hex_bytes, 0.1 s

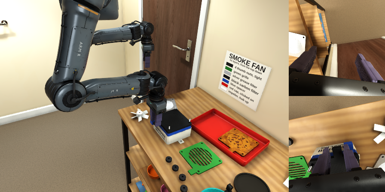R 50 592 711, 1 100 0, -45 0 89, 33. L 10 491 1161, 0 100 0, -12 0 99, 94. Base. Camera 1482, 0 54 84, 100 0 0

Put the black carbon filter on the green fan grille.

8007F6821808801806FFF800800800800800800000800800800
